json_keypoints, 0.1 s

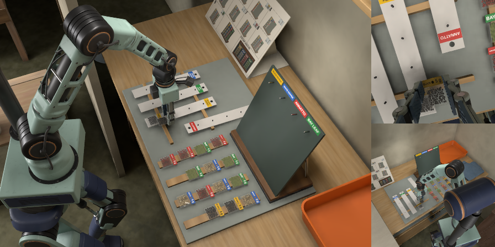R 385 234 75, 0 0 -100, 31 -95 0, 36. Base. Camera 416 -723 1303, 2 60 -80, 100 -7 -3
{"arm": {"points": [384.8, 233.6, 194.9, 376.1, 260.2, 74.9, 393.5, 207.2, 74.9]}, "base": [0.0, 0.0, 0.000]}

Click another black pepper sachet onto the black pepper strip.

{"arm": {"points": [384.6, 263.8, 188.0, 376.8, 288.9, 68.1, 392.8, 240.4, 67.8]}, "base": [0.1, 0.1, 0.000]}
